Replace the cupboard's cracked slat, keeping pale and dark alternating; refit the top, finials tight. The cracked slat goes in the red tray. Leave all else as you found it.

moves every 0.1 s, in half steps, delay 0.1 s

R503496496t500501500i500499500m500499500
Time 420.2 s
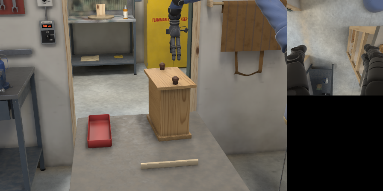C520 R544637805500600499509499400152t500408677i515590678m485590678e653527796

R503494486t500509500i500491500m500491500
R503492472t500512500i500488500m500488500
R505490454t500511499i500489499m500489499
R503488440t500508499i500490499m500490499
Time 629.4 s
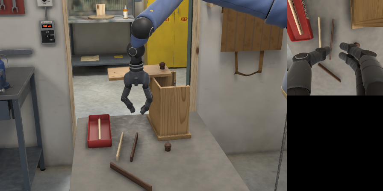C520 R491656623501600501600499497022t500477677i515522678m485522679e552527707

R486592467500506502500
R489590470500504502500
R491584474
R495564481
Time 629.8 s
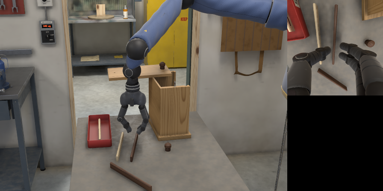C520 R487677616501600500600499492022t500477677i515522678m485522679e546541698

R500540490
R501520494
hold
hold
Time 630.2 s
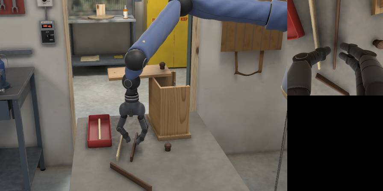C520 R486685614501600500600499492022t500477677i515522678m485522679e544549695

hold
R502512498
R502524498
R502532498502502502500e496522489
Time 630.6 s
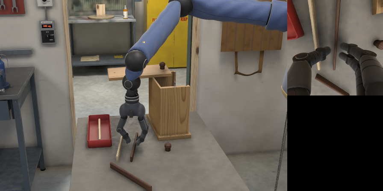C520 R487687614501600500600499492022t500477677i515522678m485522679e544550695

R502530498e496522489
R502526498500500500500e496522489
R502520498e497518493
R502510498e498514498
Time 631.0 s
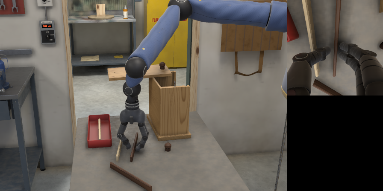C520 R487693614500600500600500492022t500477677i515522678m485522679e543554693

hold
hold
R502498498
Rt500504500i500496500m500495500
Rt500505500i500495500m500494500
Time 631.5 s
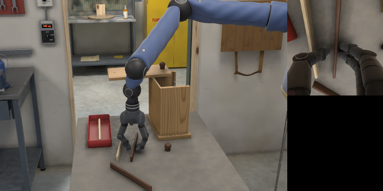C520 R487695614500600500600500492021t500477677i515521678m485521679e543555693

Rt500505500i500495500m500494500
Rt500505500i500495500m500494500
Rt500505500i500495500m500494500
Rt500505500i500495500m500494499
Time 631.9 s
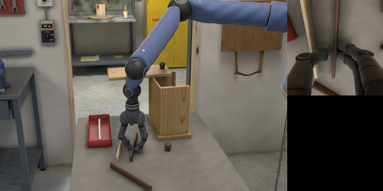C520 R487695614500600500600500492010t500483677i515516678m485515679e543555693

Rt500499500i500494500m500499499
Rt500505497i500496498m500494497
Rt500512495i500493496m500490496
Rt500517493i500491495m500488495
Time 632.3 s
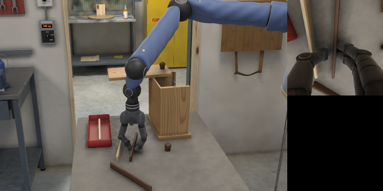C520 R487695614500600500600500492006t500484677i515513678m485512678e543555693

R502496498i500490496
R502486498t500514494
R502470498
R507444503
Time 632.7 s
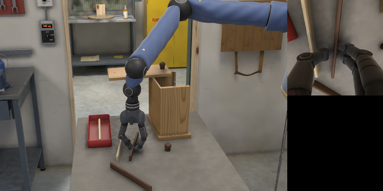C520 R487693614500600500600500492004t500486676i515513678m485512678e543554693

R512422512
R517404519500498500500
R522396522500496500500
R524396525502494498500e521428528
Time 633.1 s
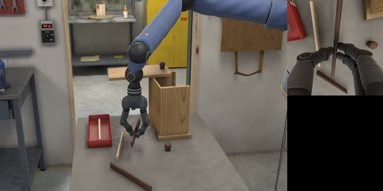C520 R489676618499600500600501493004t500486676i515513678m485512678e546544700

R526396525502492498500
R529398528502492498500
R533398533502492498500
R534400535502492498500e534434537
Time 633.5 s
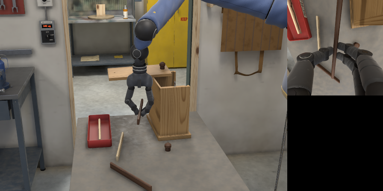C520 R494656624499600501600501498004t500486676i515513678m485512678e552527709

R538402538502490498500e538434538
R544408539502490498500e539442542
R549412544502492498500e542446547
R554418549502490498500e547450554
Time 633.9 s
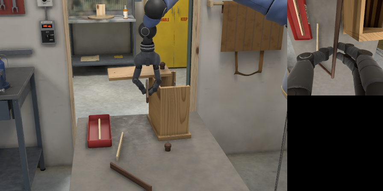C520 R504633634498600502600502505004t500486676i515513678m485512678e561512719

R559426554502490498500e550456558
R566438559503492496500e553464563
R572446562503492496500e557470568
R575460567502492498500i500489495m500489496e558478572
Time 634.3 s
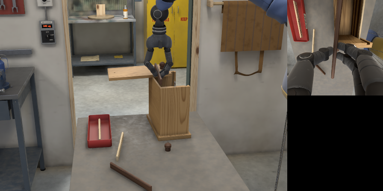C520 R517618647498600503599501512004t500486676i515513678m485512678e573502733

R578474570502492498500e559488576
R580492572503492496500e555502575
R576512571503494496500e551514575
R563538565e538528568
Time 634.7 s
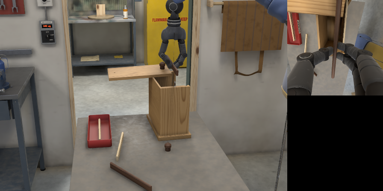C520 R533614664498600505598501518004t500486676i515513678m485512678e587498749

R547556552e522538555
R527556529e506536534
R512544510
R504522499
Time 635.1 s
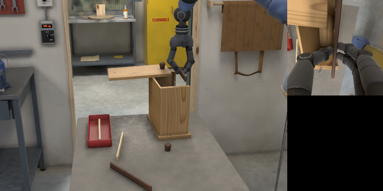C520 R542625674499600505598500519004t500486676i515513678m485512678e592504761

hold
hold
hold
hold
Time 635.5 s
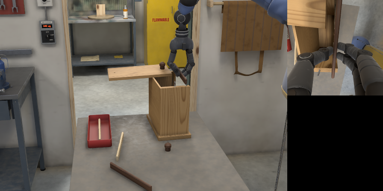C520 R542627674499600505598500519004t500486676i515513678m485512678e592506761

hold
R499504506500496500500
R496510511498494500500
R499512508498496500500
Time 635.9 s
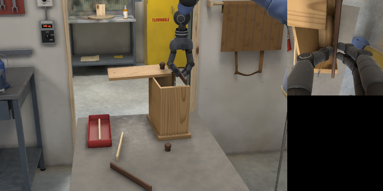C520 R542628675499600505598500520004t500486676i515513678m485512678e592507762

R502512500
R503510494
R503506493
R503506494498500502500
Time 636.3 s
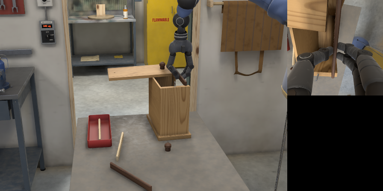C520 R541631676499600504598500522004t500486676i515513678m485512678e591509763

R502508498496500501500
R502512500494500499500
R502518500494500499500
R502532498496500499500
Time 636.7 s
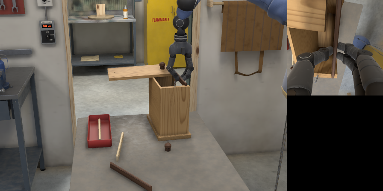C520 R541634676500600501598500522004t500486676i515513678m485512678e592512765

R502546498e489528504
R500556498e484530501
R500558498e482536501
R502546498
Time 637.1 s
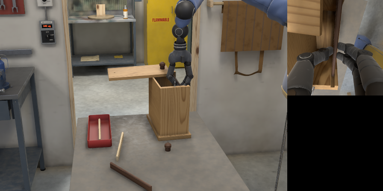C520 R541645676500600500598500522004t500486676i515513677m485513678e589517766

R502530498
R502512498
hold
hold
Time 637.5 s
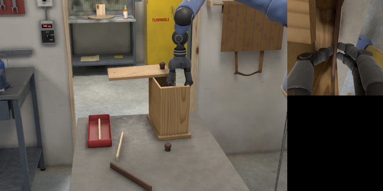C520 R541651676500600499598500522004t500486676i515513678m485512678e587522766

hold
Rt500507497i500495498m500494498
Rt500499500i500499500m500499500
Rt500498500i500501500m500501500
Rt500498500i500503500m500503500
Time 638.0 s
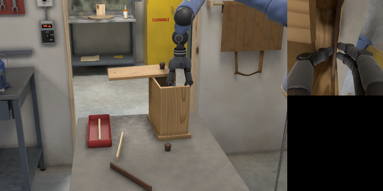C520 R541651676500600499598500522007t500484677i515514678m485513679e587522766

Rt500497500i500504500m500504500
Rt500494500i500507500m500508500
Ri500505500
Rm500504499
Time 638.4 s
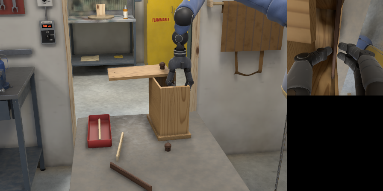C520 R541651676500600499598500522017t500479677i515519678m485519679e587522766

Ri500502500
hold
R503492496
R503482496
R502472498
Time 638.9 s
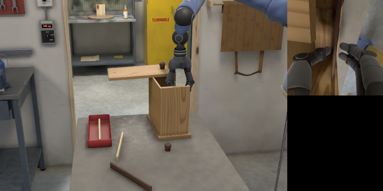C520 R541651676500600499598500522022t500477677i515521678m485521678e587522766

R502464498
R492448490
R475430479e502462480
R456426465e489458463
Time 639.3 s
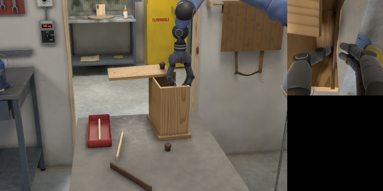C520 R541645676500600499598500522022t500477677i515522678m485521678e589518766

R437436454500502500500e473466450
R426452448500506500500
R423462445500506500500
R421474444502506500500
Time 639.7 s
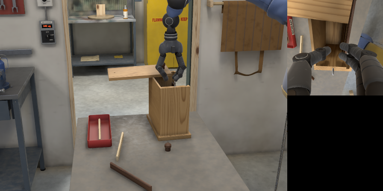C520 R527629666500600499598500520022t500477677i515522678m485521678e584509755

R421486442502508502500e450498428
R424502441500508502500e449508427
R426520441500508502500e446522429
R429538442502508502500
